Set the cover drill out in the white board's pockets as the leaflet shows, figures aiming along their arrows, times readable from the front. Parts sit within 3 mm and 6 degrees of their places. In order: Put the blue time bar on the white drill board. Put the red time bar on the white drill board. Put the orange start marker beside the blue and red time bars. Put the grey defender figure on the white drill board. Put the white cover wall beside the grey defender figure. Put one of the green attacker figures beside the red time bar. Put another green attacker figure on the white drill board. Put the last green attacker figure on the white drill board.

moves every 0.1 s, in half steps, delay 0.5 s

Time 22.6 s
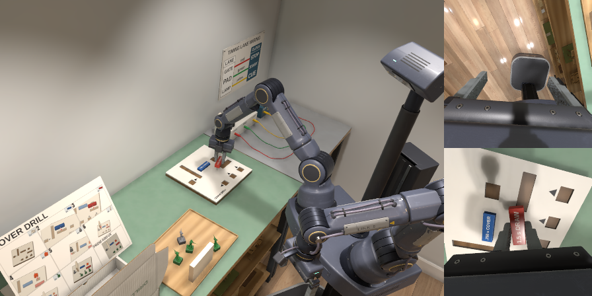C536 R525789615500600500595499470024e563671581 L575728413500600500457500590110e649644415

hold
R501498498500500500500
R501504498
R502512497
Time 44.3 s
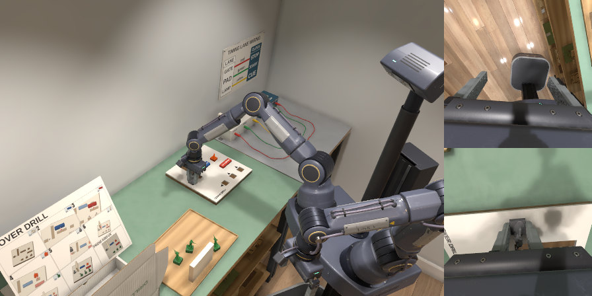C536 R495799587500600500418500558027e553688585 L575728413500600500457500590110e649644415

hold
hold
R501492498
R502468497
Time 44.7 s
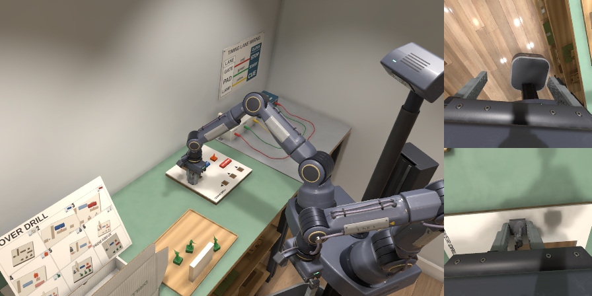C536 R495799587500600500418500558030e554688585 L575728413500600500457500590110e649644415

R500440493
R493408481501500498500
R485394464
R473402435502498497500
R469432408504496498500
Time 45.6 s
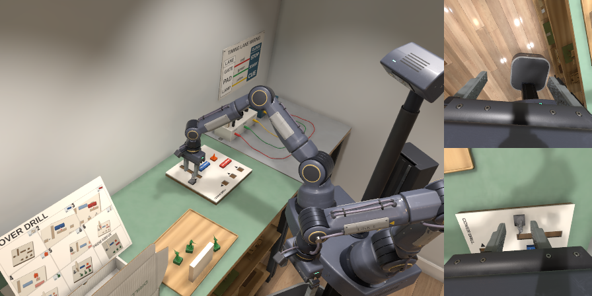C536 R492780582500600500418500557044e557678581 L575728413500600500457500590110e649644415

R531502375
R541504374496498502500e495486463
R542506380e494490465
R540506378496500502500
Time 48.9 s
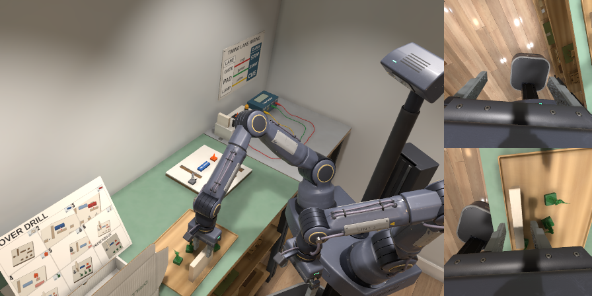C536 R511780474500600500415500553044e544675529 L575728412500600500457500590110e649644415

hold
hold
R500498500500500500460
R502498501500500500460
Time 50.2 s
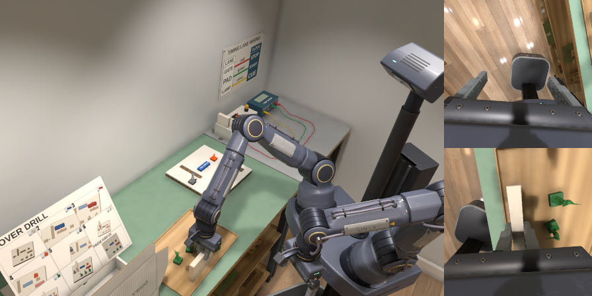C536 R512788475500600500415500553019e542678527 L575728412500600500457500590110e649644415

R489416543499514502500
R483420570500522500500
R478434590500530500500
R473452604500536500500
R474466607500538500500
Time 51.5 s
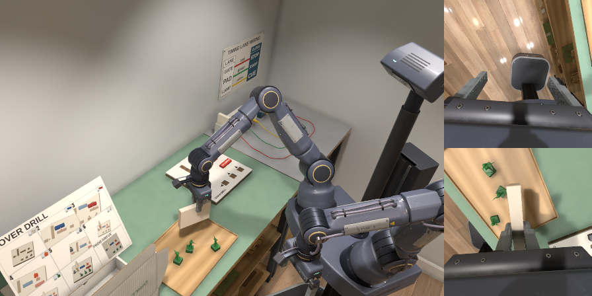C536 R502764513500600499448501586019e556662551 L575728413500600500457500590110e649644415

R501498613501534498500
R501498613501534498500
R500498614501534498500
R500496619500536500500
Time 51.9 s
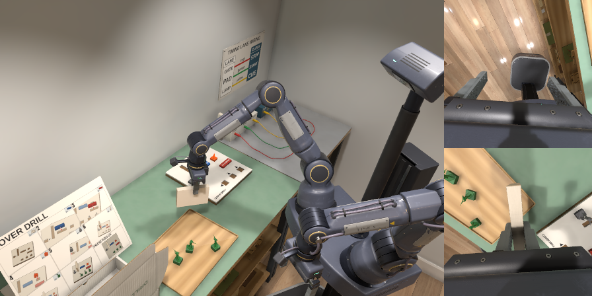C536 R499763534500600500471500596019e560661559 L575728413500600500457500590110e649644415

R498498618500540500500
R492498619500544500500
R488506614502546501500
R485516612502550504500e482542536
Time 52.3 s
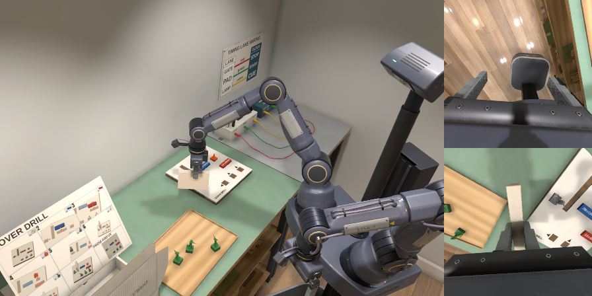C536 R499763557501600500496500600019e563661565 L575728413500600500457500590110e649644415

R487530598502546504500
R488546573501536503500
R492554545502522501500
R497550519502510501500
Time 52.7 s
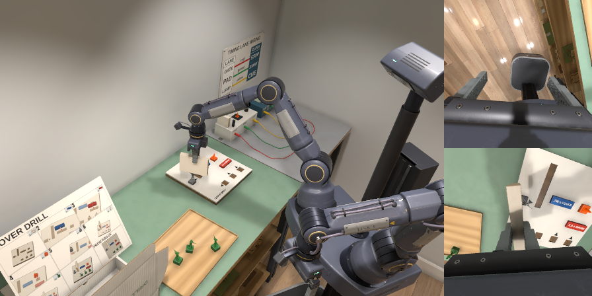C536 R497763585502600499528500596019e563664571 L575728413500600500457500590110e649644415

R501532506502504501500
R502512501
R503500499
hold
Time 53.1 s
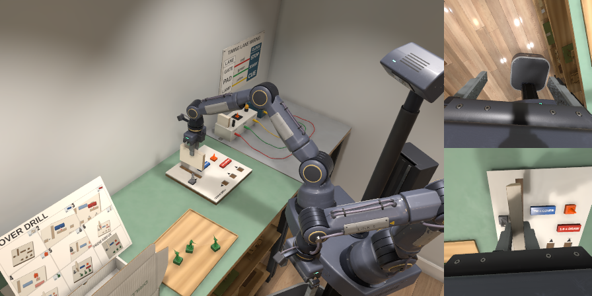C536 R494771603501600499555500583019e558674577 L575728413500600500457500590110e649644415

hold
hold
hold
R502494497
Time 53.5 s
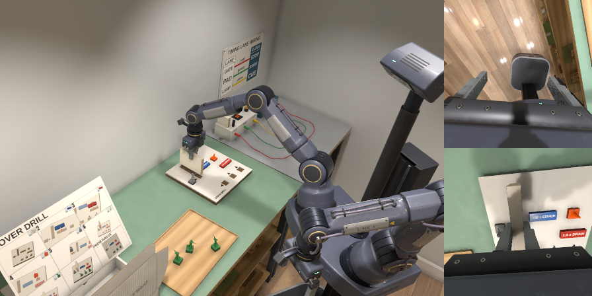C536 R494778605500600500558500582019e556678579 L575728413500600500457500590110e649644415

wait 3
R501508498
R502518497
R502524497
R503520499
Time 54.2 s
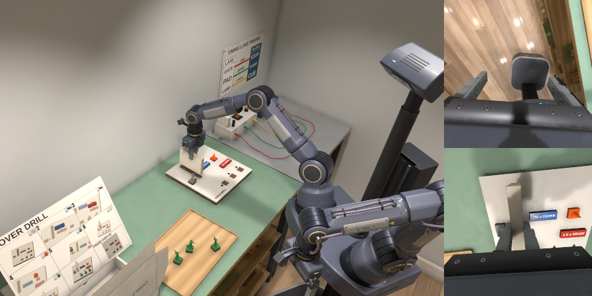C536 R494777605500600500558500582019e556678579 L575728413500600500457500590110e649644415

R503516499
R503510499
R503508499
R501506498
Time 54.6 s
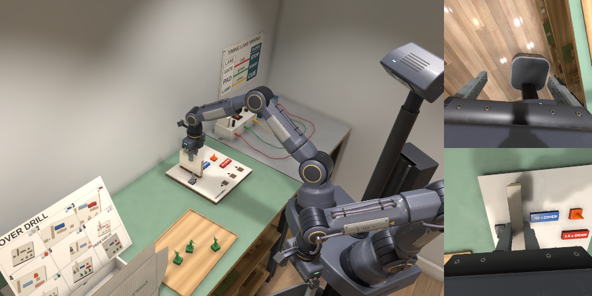C536 R494779605500600500558500582019e555679579 L575728413500600500457500590110e649644415

hold
hold
R503500499499500502525
hold
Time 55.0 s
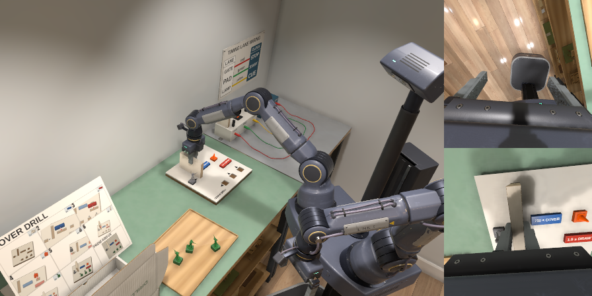C536 R494784605500600500558500582019e554681579 L575728413500600500457500590110e649644415

hold
hold
hold
hold
hold
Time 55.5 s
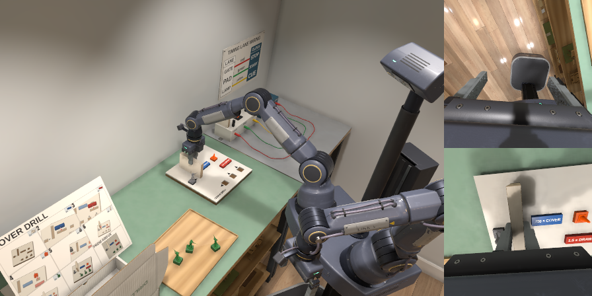C536 R494785605500600500558500582019e553682579 L575728413500600500457500590110e649644415

hold
R501482498
R500458496
R500442474
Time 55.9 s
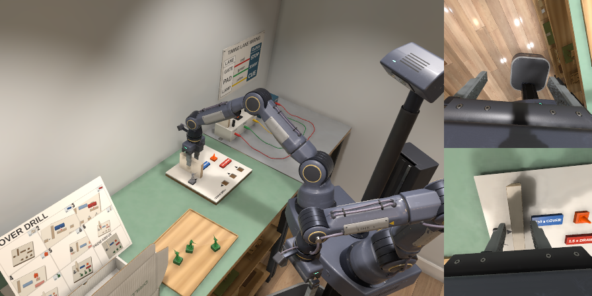C536 R493785605500600500558500582044e554682580 L575728413500600500457500590110e649644415

R500444438500498500500
R497466405
R495494385500496500500
R495514375500494500500
R495514375500492500500
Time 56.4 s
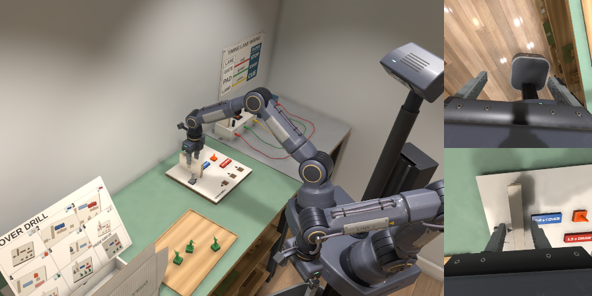C536 R493783605500600500558500582044e555680579 L575728413500600500457500590110e649644415

R493508374500492500500
R493502374500492500500
R494502377500492500500
R494504380500492500500e480502456
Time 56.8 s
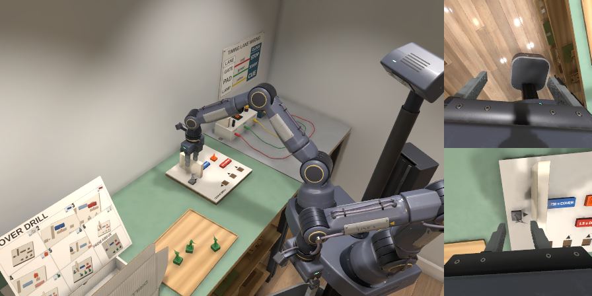C536 R493774591500600500557500582044e556672572 L575728413500600500457500590110e649644415

R495508378500492500500
R497512379498492499500
R497514379498492499500
R498516377498494499500
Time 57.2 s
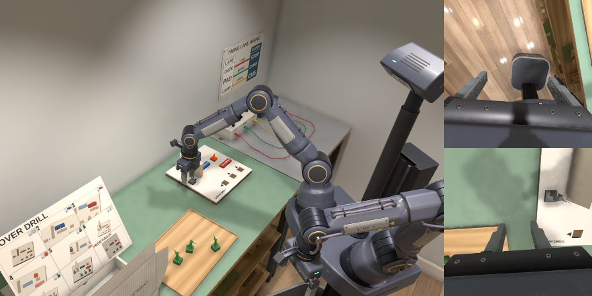C536 R491777561500600500552500586044e552670561 L575728413500600500457500590110e649644415

R500512379500494500500
R501508377
R503504378499496502500
R504500379499496502500
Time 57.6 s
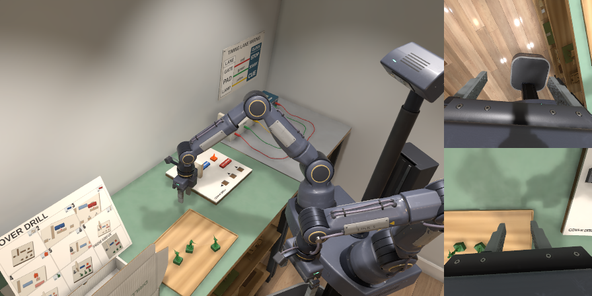C536 R489779539500600500547500588044e548671551 L575728413500600500457500590110e649644415

R504500383499496502500
R503504400
R503514426500498500500
R501522453
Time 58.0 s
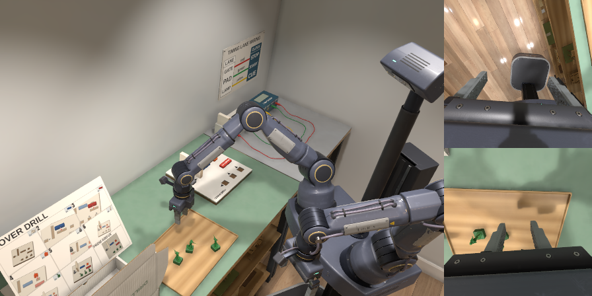C536 R489782514501600500543499590044e544674537 L575728413500600500457500590110e649644415

R502522478
R503510492
hold
hold
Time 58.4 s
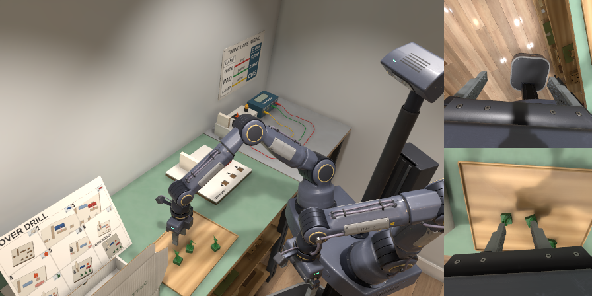C536 R489782489500600500541500591044e542679523 L575728412500600500457500590110e649644415

hold
hold
hold
R501500503
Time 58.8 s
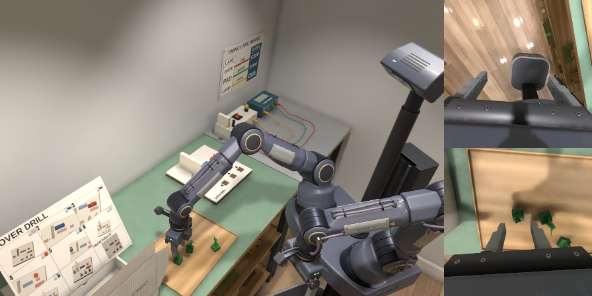C536 R489787480501600500540499591044e541683518 L575728412500600500457500590110e649644415

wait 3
R503518502
R504540500499498502500
R504556500e483536496
R502558501
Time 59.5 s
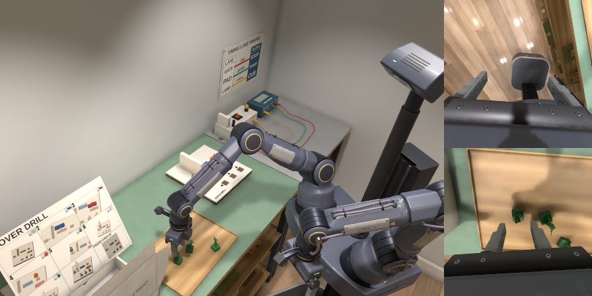C536 R489787480500600500540500592044e541683518 L575728412500600500457500590110e649644415

R502552501
R502536501
R502518501
hold
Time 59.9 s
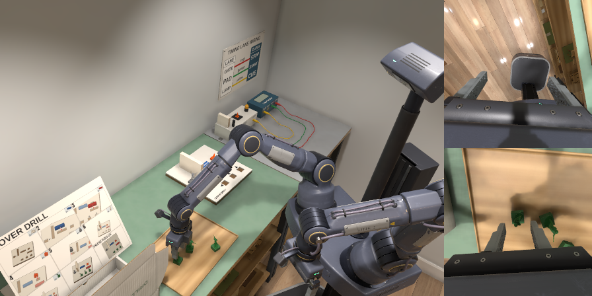C536 R489792480500600500540500592044e540685518 L575728412500600500457500590110e649644415

hold
R502498501502500501460
R502498501502500501460
R503498499500500500460
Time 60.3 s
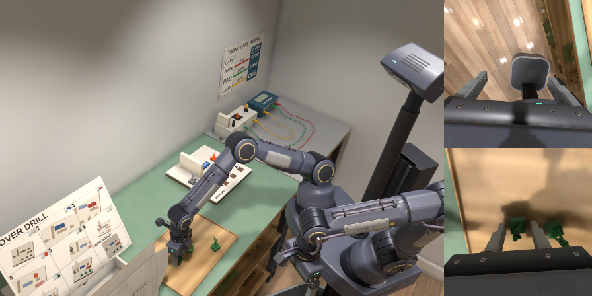C536 R489801480500600500540500592044e537691517 L575728412500600500457500590110e649644415

R502498501500500500464
R502498501
hold
R502494501
R498474506
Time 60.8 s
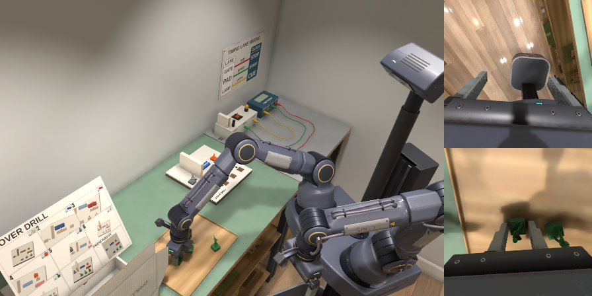C536 R489802480499600500540500592036e537692516 L575728412500600500457500590110e649644415

R494452517
R486444548
R480450582498502499500
R483466608
R494484617501502498500
